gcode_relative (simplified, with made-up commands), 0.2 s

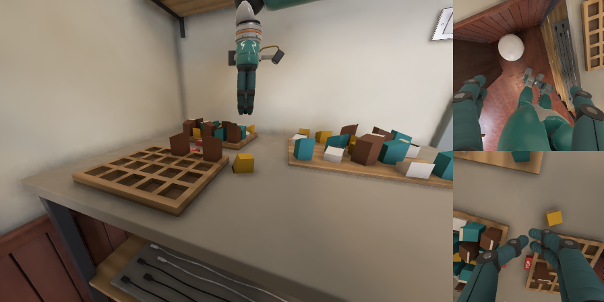R 539 -270 947, 0 -1 -100, -83 55 -1, 0, tips 0 -8 145, 12 8 147, -12 9 147. L 300 220 1073, 1 0 -100, 38 -93 0, 126, tips 0 75 145, 12 -74 147, -12 -74 147. Base. Head -26 20. Camera 183 -41 977, 85 -41 -34, -44 -90 0

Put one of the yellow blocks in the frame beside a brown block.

T1 G91 G1 X-4.3 Y3.2 Z-0.6 A0.0 B0.0 C5.3 S34.8
T1 M100 (thumb) 0.0 -16.8 0.0
T1 M100 (index) 0.0 16.8 0.1
T1 M100 (middle) 0.0 16.0 0.0
